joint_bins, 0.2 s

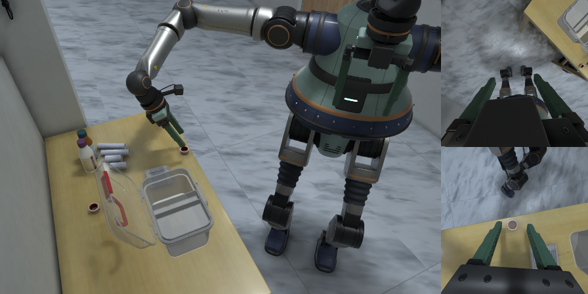R joints -3 92 -14 90 -66 86 -124, 296 -466 75, -20 37 -91, 87 49 0, 52. L joints 137 4 -108 67 138 -98 59, 411 -2 401, 0 0 -100, 0 -100 0, 80. Torso joints 335. Camera 991 -70 784, -68 -25 -69, -35 94 0

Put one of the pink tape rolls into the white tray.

127 121 129 126 121 128 128 166 128 128 128 128 128 128 128 255 128
